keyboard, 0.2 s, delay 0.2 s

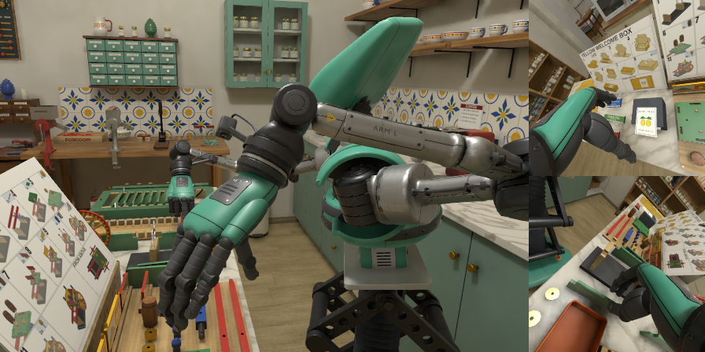R -220 422 1059, 1 100 0, 23 0 -97, 15, tips 15 32 124, 24 62 125, 6 62 125, -10 40 66, -22 39 59. L -55 236 387, -1 100 0, 72 1 69, 96, tips 15 12 123, 21 -106 124, 4 -106 125, -13 -107 122, -28 -104 102. Base. Camera 1366, 0 25 97, 100 -2 0

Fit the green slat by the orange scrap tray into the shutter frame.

R> a1 f12 s1
